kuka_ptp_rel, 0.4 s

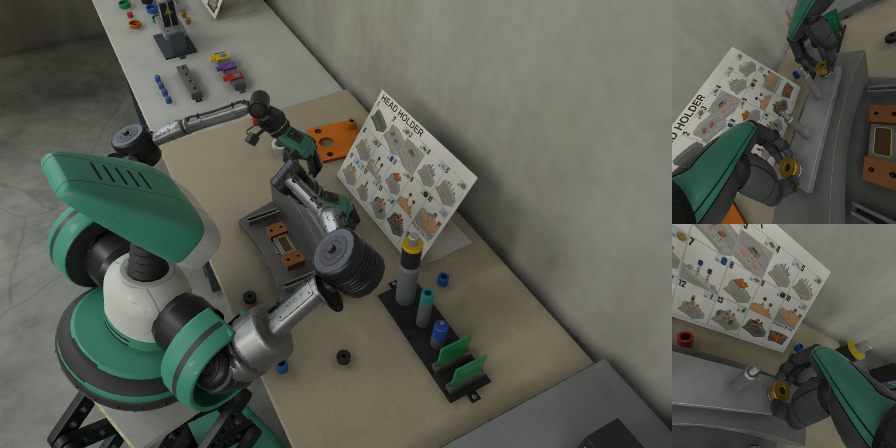R joints 145 25 -117 108 88 -88 115, 528 -80 164, 0 0 -100, 78 -63 0, 24, tips 15 29 124, 25 67 125, 7 69 125, -10 40 59, -21 39 54. L joints 104 44 -73 87 101 -72 -22, 602 115 165, 0 0 -100, -44 90 0, 23, tips 17 -27 124, 24 -65 125, 6 -66 125, -9 -41 58, -21 -41 53. Torso joints 143. Base. Camera -130 -701 1168, 49 46 -74, 68 -73 -1

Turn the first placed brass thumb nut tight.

R: PTP_REL {A1 0.68, A2 -0.53, A3 -0.19, A4 0.13, A5 0.53, A6 -0.66, A7 1.98}
R: GRIP(27.4)
R: SET_thumb({thumb_x -0.9, thumb_y -17.9, thumb_z 4.0})
R: SET_index({index_x 2.0, index_y 11.5, index_z 2.3})
R: SET_middle({middle_x 0.4, middle_y 8.3, middle_z 2.9})
R: SET_ring({ring_x 0.0, ring_y -0.8, ring_z 2.6})
R: SET_little({little_x -0.5, little_y 0.1, little_z 1.3})
L: PTP_REL {A1 0.96, A2 0.03, A3 -0.83, A4 -0.22, A5 1.30, A6 -0.28, A7 -1.53}
L: GRIP(26.5)
L: SET_thumb({thumb_x 0.9, thumb_y 23.1, thumb_z 6.2})
L: SET_index({index_x 1.8, index_y -11.2, index_z 2.2})
L: SET_middle({middle_x 0.9, middle_y -10.7, middle_z 2.5})
L: SET_ring({ring_x 0.0, ring_y 1.2, ring_z 1.5})
L: SET_little({little_x -0.3, little_y 1.2, little_z 0.2})
SET_torso({t1 -1.3})
